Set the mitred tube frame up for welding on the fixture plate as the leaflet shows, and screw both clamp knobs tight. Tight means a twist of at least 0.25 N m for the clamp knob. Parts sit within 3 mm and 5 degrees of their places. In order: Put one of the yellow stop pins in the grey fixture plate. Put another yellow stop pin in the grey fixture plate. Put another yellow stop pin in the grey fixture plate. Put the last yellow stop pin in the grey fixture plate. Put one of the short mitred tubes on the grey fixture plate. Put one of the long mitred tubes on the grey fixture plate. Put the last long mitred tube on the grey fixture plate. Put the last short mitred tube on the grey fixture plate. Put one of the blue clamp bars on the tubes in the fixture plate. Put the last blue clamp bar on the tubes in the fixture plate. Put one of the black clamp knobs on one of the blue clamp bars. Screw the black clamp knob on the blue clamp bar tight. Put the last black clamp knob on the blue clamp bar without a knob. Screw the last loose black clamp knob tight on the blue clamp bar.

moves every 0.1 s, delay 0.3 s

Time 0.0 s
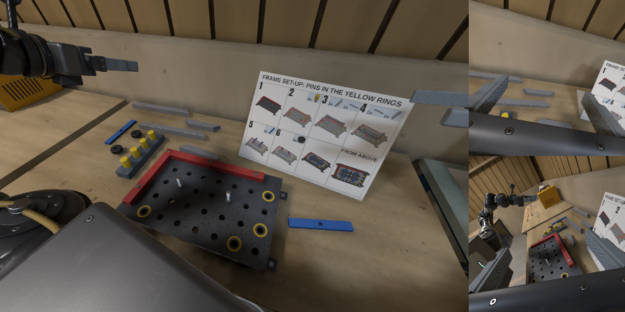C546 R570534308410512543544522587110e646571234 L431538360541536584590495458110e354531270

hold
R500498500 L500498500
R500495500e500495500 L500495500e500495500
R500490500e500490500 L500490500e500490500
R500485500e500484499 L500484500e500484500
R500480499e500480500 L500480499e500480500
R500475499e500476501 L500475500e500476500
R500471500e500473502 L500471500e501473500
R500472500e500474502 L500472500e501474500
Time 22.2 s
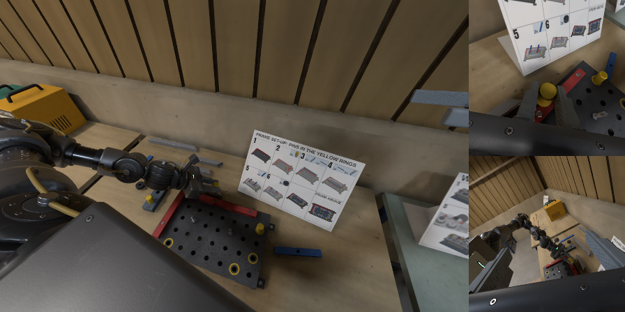C546 R570534308410512543544522587110e646570234 L489641341577561519523500403024e377572328

L532499444500518500500
L531500445500518500500e535523519
L530501446499518500500e540523520
L529507448499517500500e543527517
L526516451500515500500e543532510
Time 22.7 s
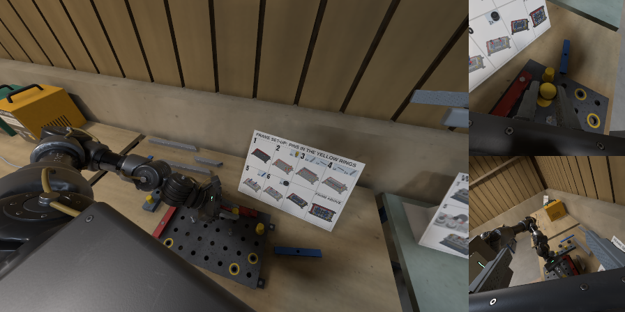C546 R570534308410512543544522587110e647570234 L505642314579562494492500400024e391584337

L520528462500512500500e533533501
L513536474500508500500e521531493
L506533487500504500500e509523491
L501524495
L500512499
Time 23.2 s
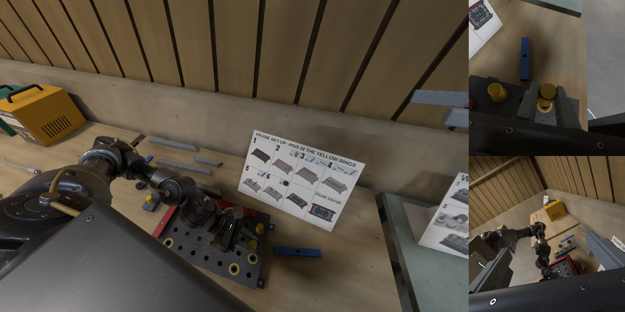C546 R570534308410511543544522587110e646570234 L516649294575562476470500405024e407596341

hold
hold
hold
L499502501
L499506501
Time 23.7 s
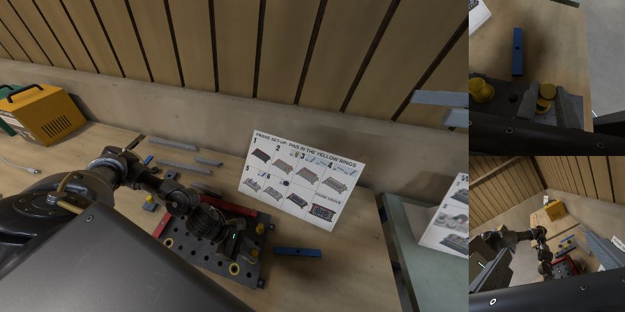C546 R570534308410512543544522587110e646570234 L518658291575562475468500405024e410603338

L499510501
L500512500
L500512500
L500512500
L499508500
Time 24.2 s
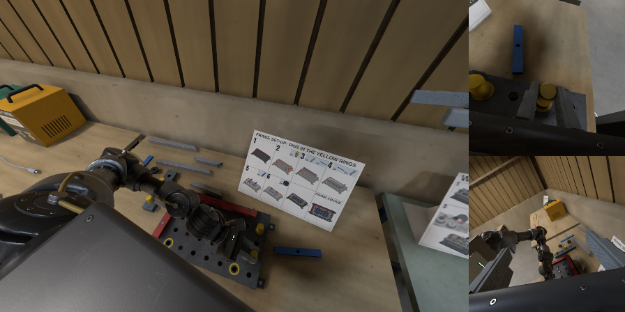C546 R570534308410512543544522587110e646570234 L518661292575562475468500405024e410604338

hold
hold
hold
L500500500500500500514
L500500500500500500510
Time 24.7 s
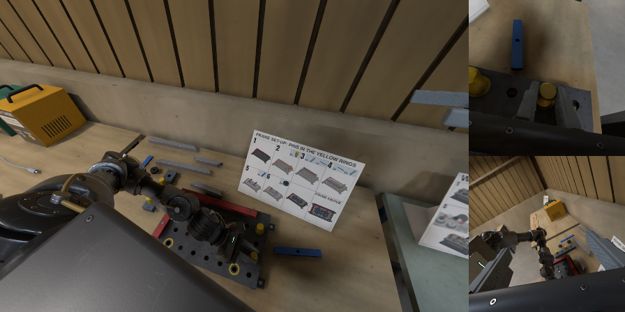C546 R570534308410511543544522587110e646570234 L517665292575561475468500405024e409606336

hold
hold
hold
hold
hold
hold
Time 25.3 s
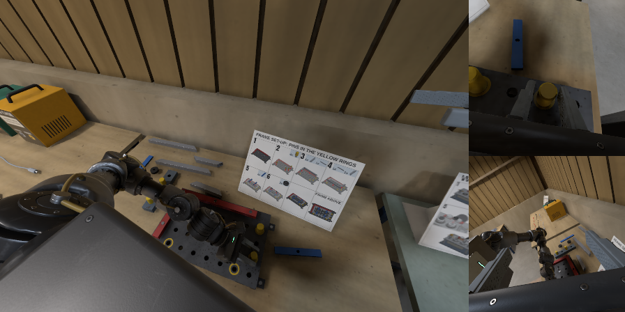C546 R570534308410512543544522587110e646570234 L517665292575562475468500405034e410606336

L500485500
L498470502
L490460509500497500500
L479463517500494500503
L467475527500491500500
L458490535500489500500e449464486
L453500539499487500500e447464479
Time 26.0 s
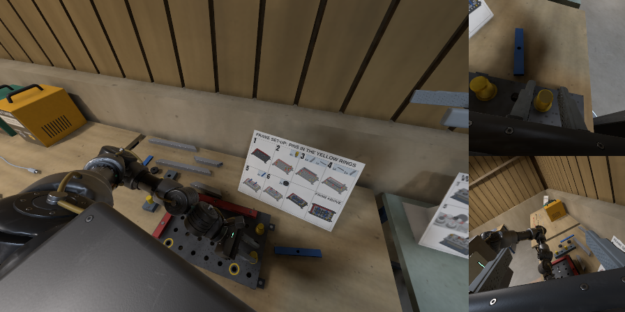C546 R570534308410511543544522587110e646570234 L516656293575562476469500405034e407601338

L452503541500486500500e451464476
L454502540500486500500
L454502539500486500500
L454502539500486500500
L453503539500487500500
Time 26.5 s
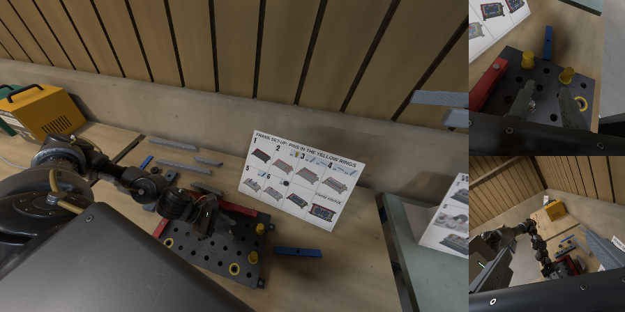C546 R570534308410512543544522587110e647571234 L496650310578562491489500401037e385584331

L453503539500487500500
L452502541501486500500
L453502540501486500500
L452502540500486500500
L453502539500486500500
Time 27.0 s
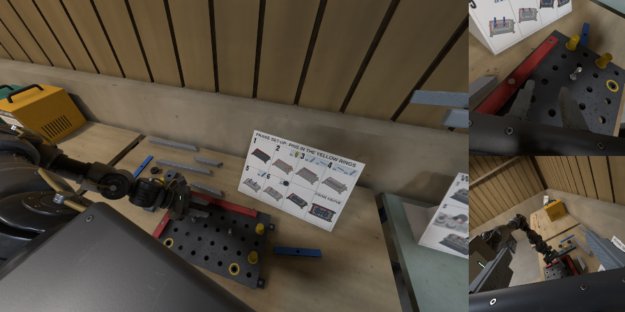C546 R570534308410512543544522587110e647571234 L471651331578562511514499401037e368565318

L452502539500486500500
L452502539500486500500
L452502539500487500500
L452502539500487501500
L452503539500486501500
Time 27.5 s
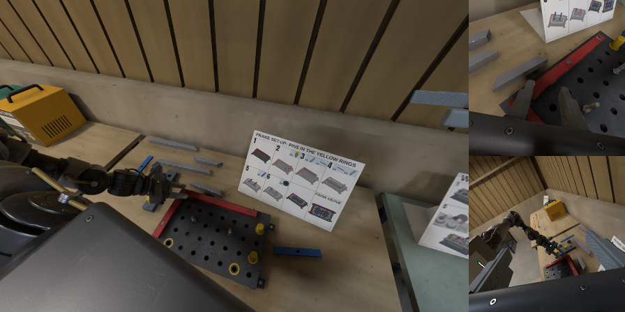C546 R570534308410511543544522587110e646571234 L447652351573562529537500407037e364556313

L453507539500486500500
L456513536501487500500
L469519525501491500500
L483521513500495500500
L494515505
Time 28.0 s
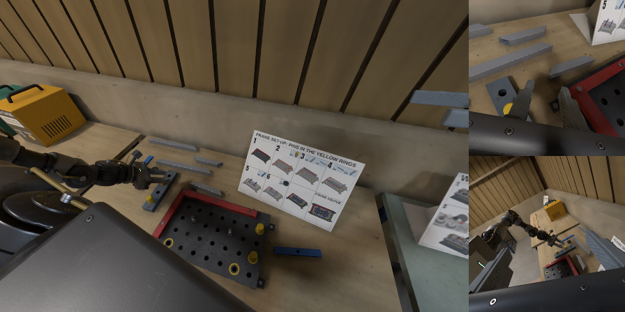C546 R570534308410512543544522587110e646571234 L425653368566562543555499417037e363555312

L498506501500499501500
hold
hold
hold
L501509500
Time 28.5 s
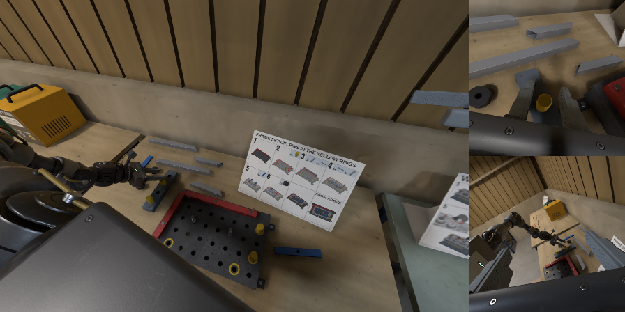C546 R570534308410512543544522587110e647571234 L416661375562562549562499422037e365560314

L502517499
L503521498
L501519499
L501518500
L500516500
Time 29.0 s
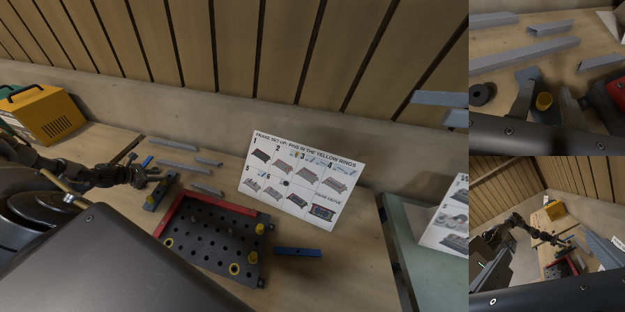C546 R570534308410512543544522587110e646571234 L416664375561562549562500422037e366563315

L500510499
L500504500
hold
hold
hold
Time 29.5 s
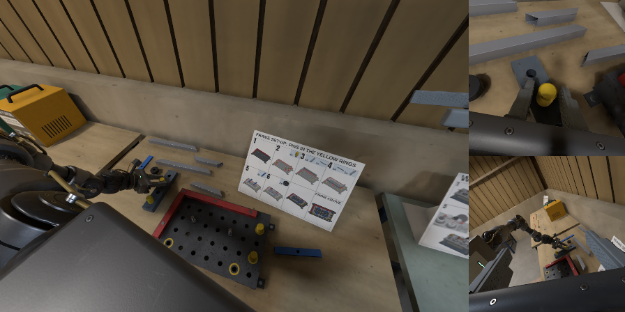C546 R570534308410512543544522587110e647571234 L417672375561562549562500422037e368570317

L500500500500500500463
hold
hold
hold
hold
hold
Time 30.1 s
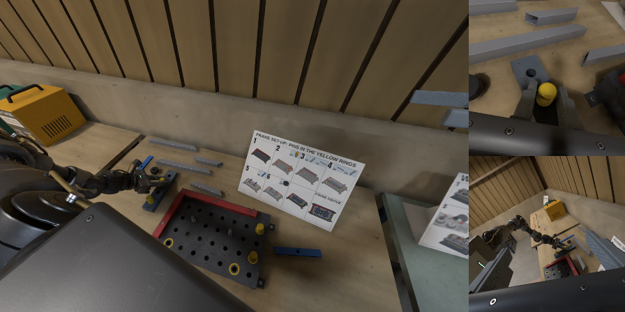C546 R570534308410512543544522587110e646571234 L417672375561562549562500422025e368570317

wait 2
L500485500
L500469499
L502455498500501500500
L506451493500503499500
L513450487500506499500
L521454479500509500500
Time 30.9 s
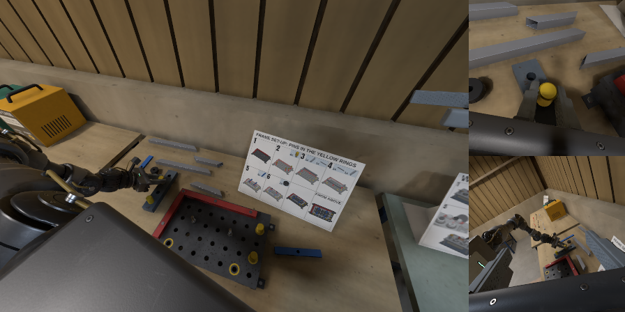C546 R570534308410512543544522587110e647571234 L417667375561562549563500422024e367565316

L531465469500514500500
L538476461500517499500
L543487456500520499500
L544494453500520499500
L545499452500521500500
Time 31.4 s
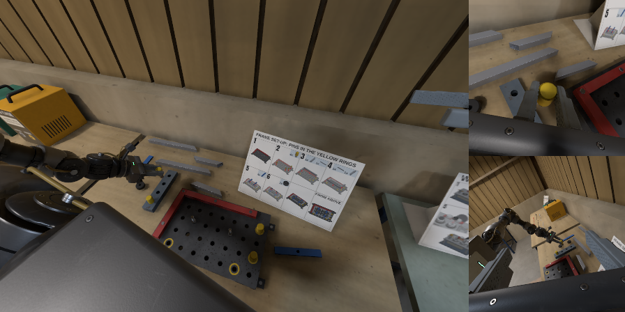C546 R570534308410511543544522587110e646571234 L426644365567562539550500414024e362546308

L545500452500521500500
L545499452500521499500
L544500452500521499500
L544500451499521500500
L543499453499520500500
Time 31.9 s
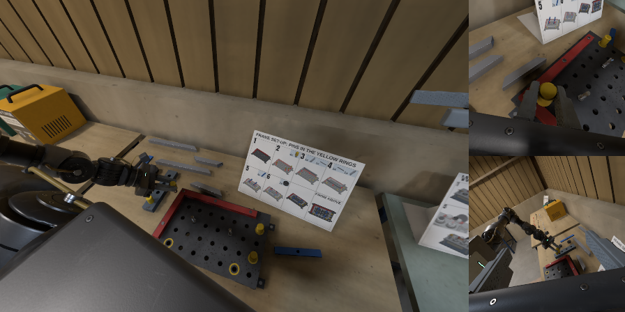C546 R570534308410512543544522587110e647571234 L448641342577562514518500402024e363548310

L543499453500520500500
L543499452500521500500
L542499452500521500500
L542499453500521500500e528543527
L542500453500520500500e536545530
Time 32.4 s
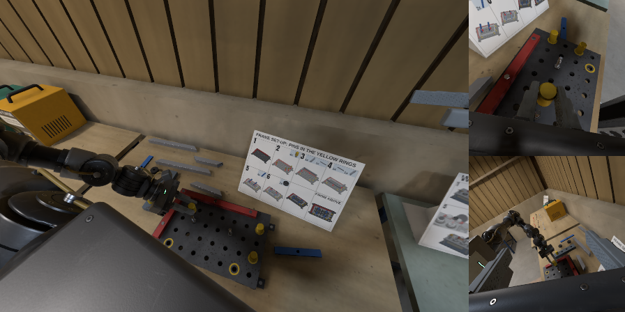C546 R570534308410512543544522587110e647571234 L468642321578562490487500401024e366559316

L542501453500520500500e545547532
L539507455499519500500e551548529
L536515459499518500500
L527528469500514500500
L519536478500510500500
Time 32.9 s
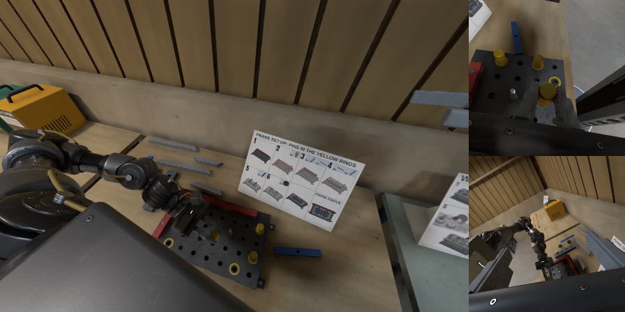C546 R570534308410512543544522587110e647571234 L491642295568562461450500413024e386586332

L508534488
L503524495
L499512499
hold
hold
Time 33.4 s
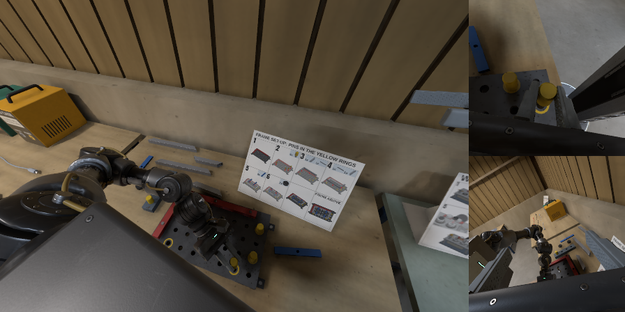C546 R570534308410512543544522587110e646571234 L501656283560562449435500424024e401602334

hold
hold
L500501501
L501503501
L501506500
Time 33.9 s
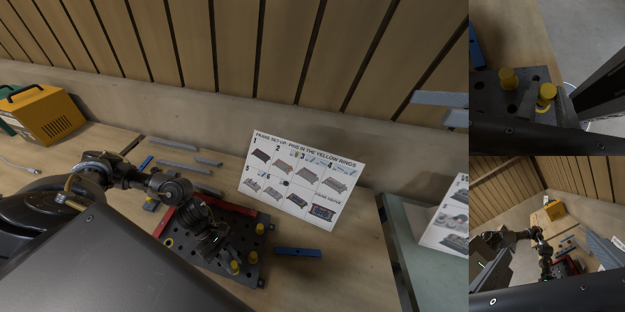C546 R570534308410511543544522587110e646571234 L501658283560562449436500424024e400602334

L500508500
L500510500
L500510500
L500511500
L500510500
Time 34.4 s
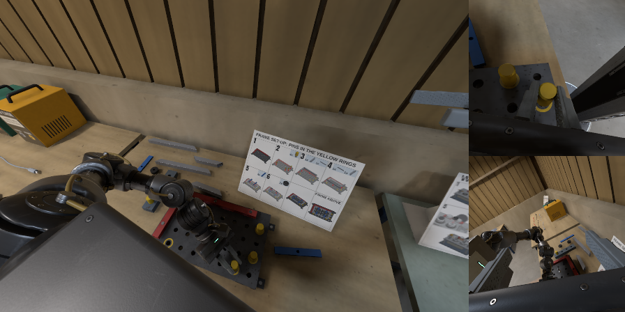C546 R570534308410512543544522587110e646571234 L501661283560562449435500424024e401603333

hold
L500502500
hold
hold
L500500500500501500514
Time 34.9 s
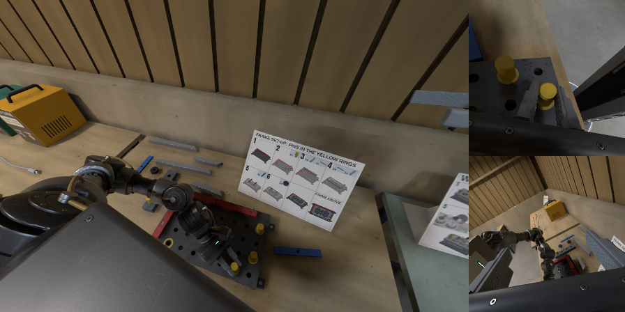C546 R570534308410512543544522587110e646571234 L501666283560562449436500424024e401605332

L500500500500501500510
hold
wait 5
L500488500
L500474500
L500460500
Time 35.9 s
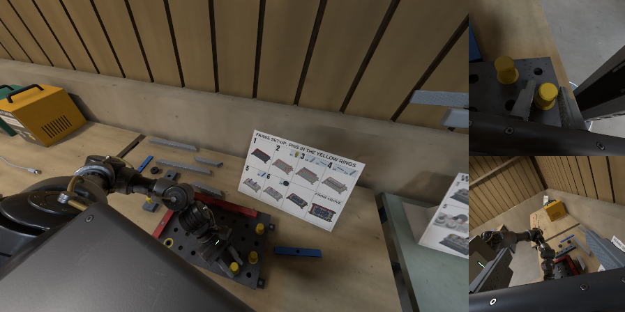C546 R570534308410512543544522587110e646571234 L501666283560562449435500424034e402605332

L500455500
L500457500e500478515
L500466500500500500500
L500481499
hold
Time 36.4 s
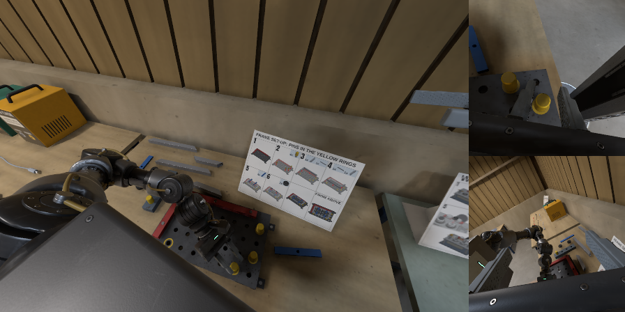C546 R570534308410511543544522587110e646571234 L501652283560562449435500424034e401600335

hold
hold
B496500500
B486500500
B471500500
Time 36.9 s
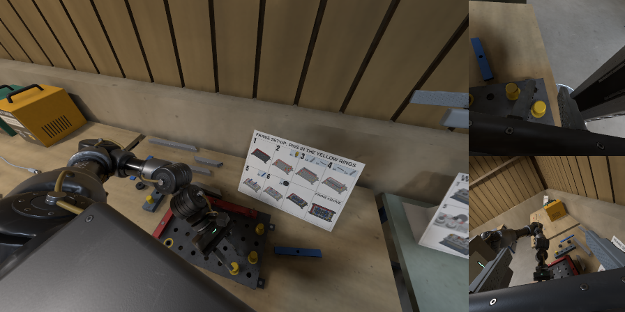C546 R570534308410512543544522587110e646571234 L501643283560562449435500424034e401595339

B457500501
B447500501
L497498496 B441500502
B439500501
B443500501
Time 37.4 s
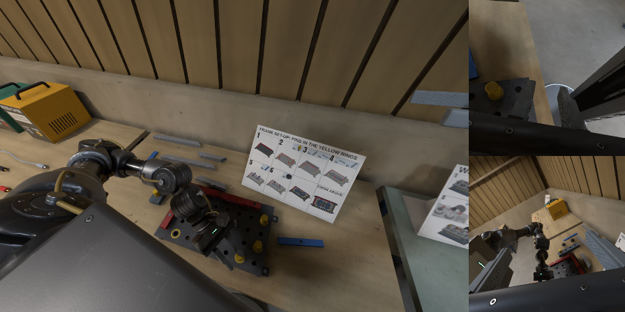C546 R570534308410511542544522587110e646571234 L501643283560562449435500424034e401595338

B450500501
B462500501
B476500501
B491500502
B499500508
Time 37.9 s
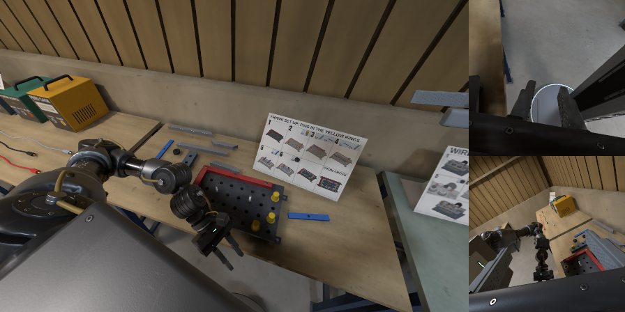C546 R570534308410512543544522587110e648571237 L501643283560562449435500424034e403595341

B501500519
B501500532
R496498498 B500500543
B500500553
L498500500 B500500563
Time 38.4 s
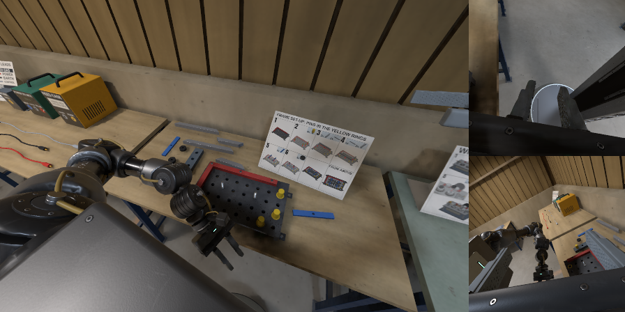C546 R570535308410511543544522587110e645571233 L501643283560562449435500424034e400595338

R500501502 B500500570
B500500576
B500500580
R498499499 B500500583
B500500583
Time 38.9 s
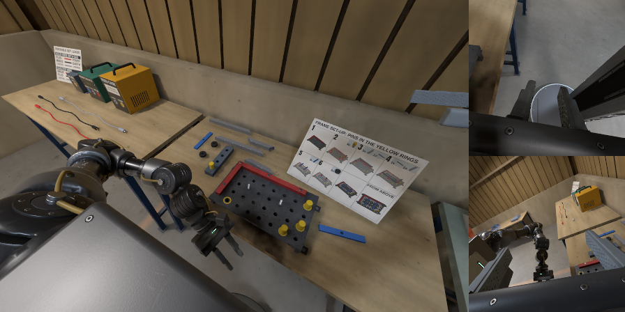C546 R569534308410511543544522587110e646570230 L501643283560562449435500424034e404595341

B500500581
B500500577
B500500573
B500500566
B500500557
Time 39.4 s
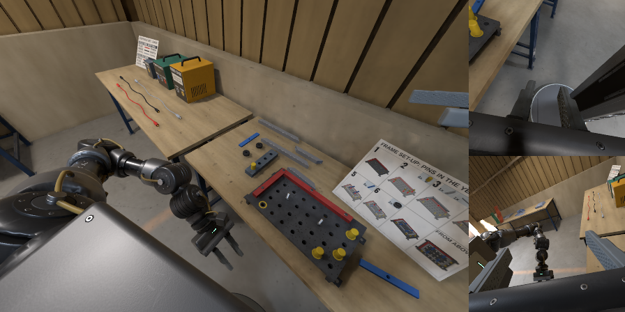C546 R569534309410512542544522587110e646571234 L501643283560562449435500424034e401595338

B500500546
B500500535
R502500498 B500500525
R502500498 L501500499 B500500513
L501500499
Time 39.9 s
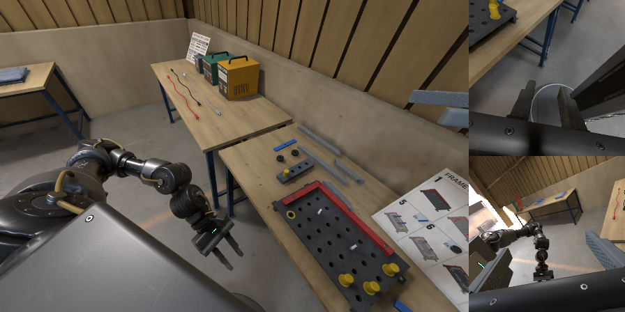C546 R569534309410512542544522587110e647571232 L501643283560562449435500424034e403595339

R501500499
hold
hold
hold
L507501510500496500503
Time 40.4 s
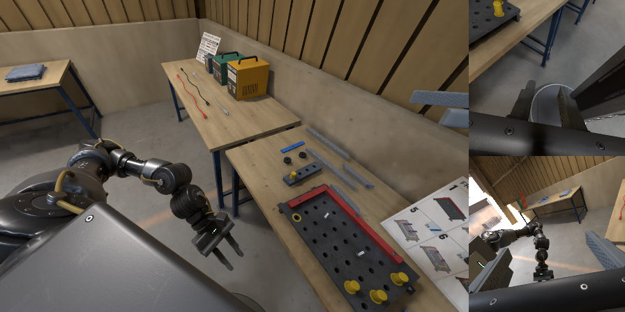C546 R570534308410512543544522587110e646571234 L501643283560562449435500424034e401595339

L516502520500491500500
L526503533499485499500
L532504542499482499500
L535505547500480499500
L536504548500479499500
L535504548500478498500
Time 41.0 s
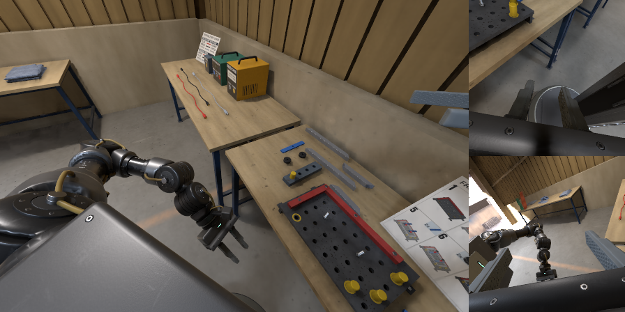C546 R570534308410512543544522587110e646571234 L507644290565561455444500417037e402596339

L535504548500479498500e516509503
L535505549500479498500
L535504549500479499500
L534505549500478499500
L534504549501478499500
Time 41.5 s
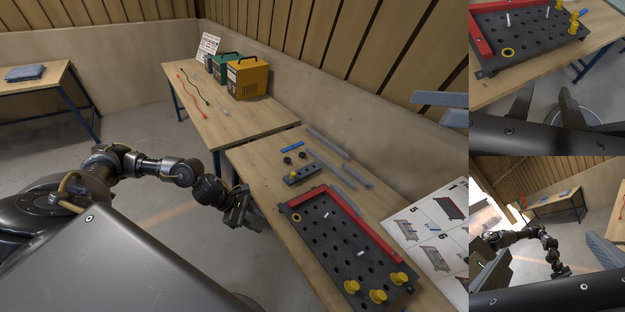C546 R570534308410512543544522587110e646571234 L524646314578560480475500403037e408600339

L533504549501478499500
L533504548501479499500
L533504548501479498500
L533505548501479498500
L532505549501478499500
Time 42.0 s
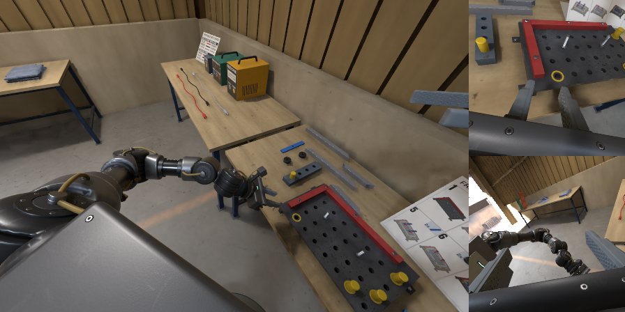C546 R570534308410512543544522587110e646571234 L541648338581558509511500401037e421606341

L532504549501478499500
L531504547501479499500
L531505548501479499500
L530509547501479499500
L528515543501480499500
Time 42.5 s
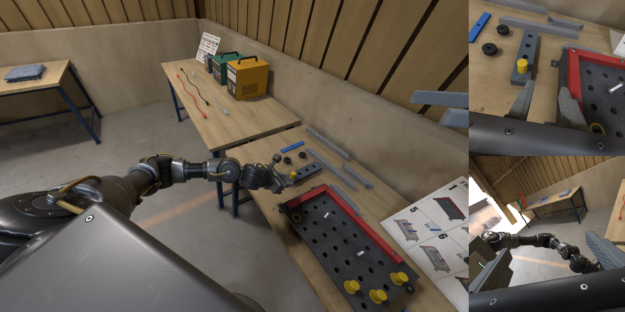C546 R570534308410512543544522587110e646571234 L557651362574556537545500411037e440613340

L521520532501485500500
L512520518501491500500
L504514507501496500500
hold
L499501500
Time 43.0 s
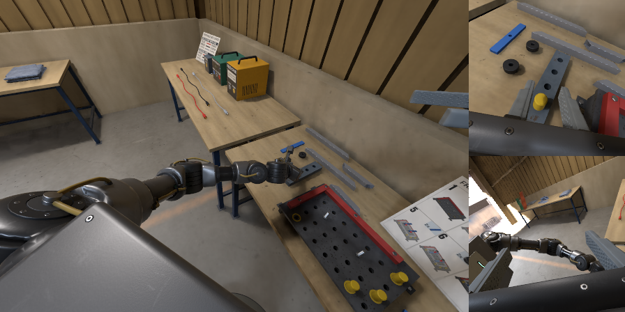C546 R570534308410512543544522587110e646571234 L571657384559555559571499430037e463615336

hold
hold
hold
L501508499
L501516499
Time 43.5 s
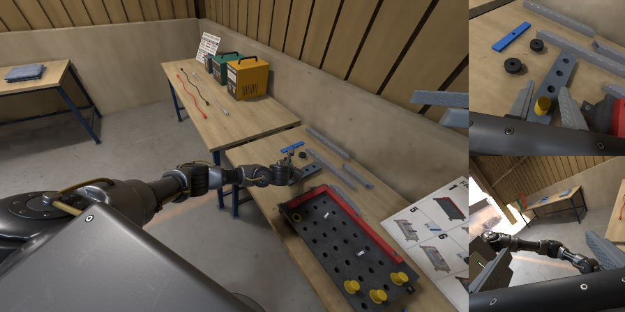C546 R570534308410512543544522587110e647571234 L572660386557554562574500432037e467615335

L501521498
L500519499
L500518499
L500516500
L500510500
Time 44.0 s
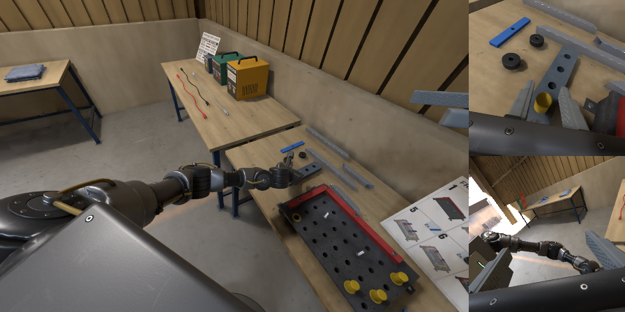C546 R570534308410512543544522587110e646571234 L572665386557554562574500432037e468616333

hold
hold
hold
L500500500500500500463
hold
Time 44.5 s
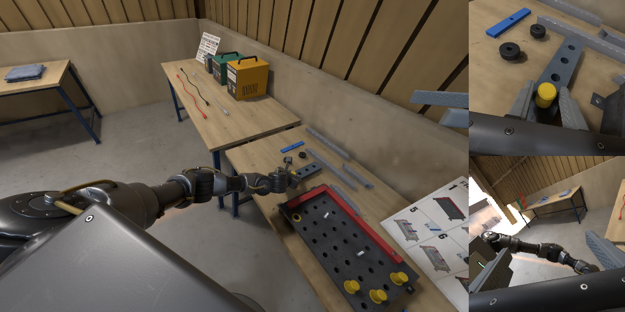C546 R570534308410512543544522587110e646571234 L573672385557554562574500432037e470618331

hold
hold
hold
hold
hold
hold
